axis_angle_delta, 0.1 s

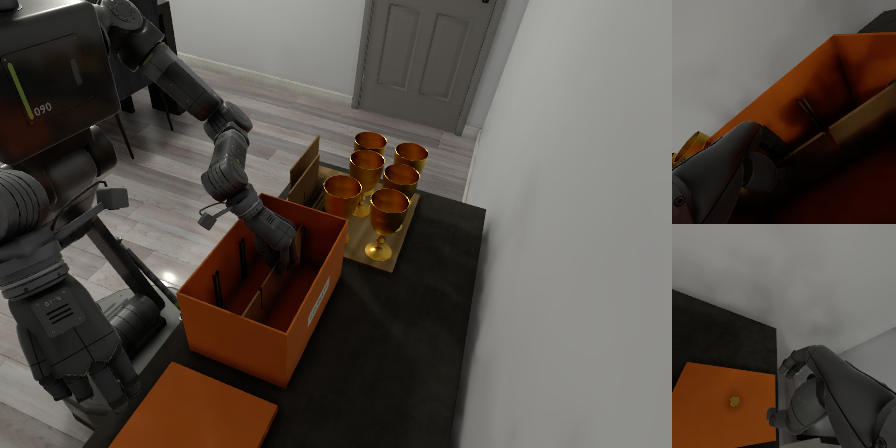R 579 -371 334, 0 0 -100, 94 -33 0, 52, tips 15 14 124, 24 80 125, 6 80 125, -10 40 66, -22 39 60. L 558 36 119, 11 -1 -99, -99 -9 -11, 0, tips 15 -39 124, 23 -55 126, 6 -54 125, -10 -40 58, -21 -38 54. Base. Camera 887 -503 826, -27 69 -67, 90 43 9

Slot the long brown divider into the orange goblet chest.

right position: 0.0 0.0 0.0; rotation: -0.98 -0.19 0.04 0.1; gripper: 5.2; thumb: 0.0 0.0 0.0; index: 0.0 -0.1 0.0; middle: 0.0 0.0 0.0; ring: 0.0 0.1 0.0; little: 0.1 0.0 0.0
left position: 0.0 -0.1 0.6; rotation: 0.33 0.94 0.01 0.2; gripper: 0.2; thumb: 0.0 0.1 0.0; index: 0.0 -0.2 0.0; middle: 0.0 -0.2 0.0; ring: 0.0 0.0 -0.1; little: 0.1 0.0 0.0
base: 0.0 0.0 0.0
